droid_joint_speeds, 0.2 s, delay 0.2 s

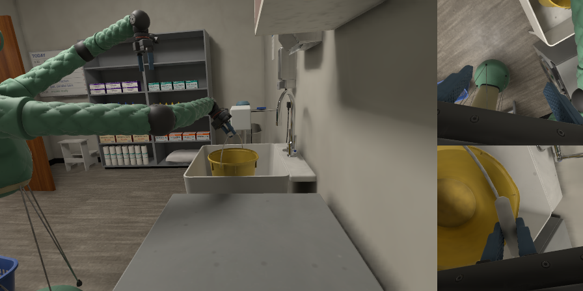R joints 83 29 -83 66 43 -99 10, 1048 -331 997, 26 -59 -77, 29 -71 64, 19. L joints 122 15 -92 89 120 -97 75, 700 -120 1360, 0 0 -100, 0 -100 0, 110. Torso joints 668. Camera 215 -1269 1277, 59 76 -26, 78 -63 -6

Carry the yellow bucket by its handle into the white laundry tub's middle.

[-0.06, -0.01, -0.01, -0.02, -0.03, 0.06, 0.03, 1.00, 0.00, 0.00, 0.00, 0.00, 0.00, 0.00, 0.00, 0.00, 0.001]
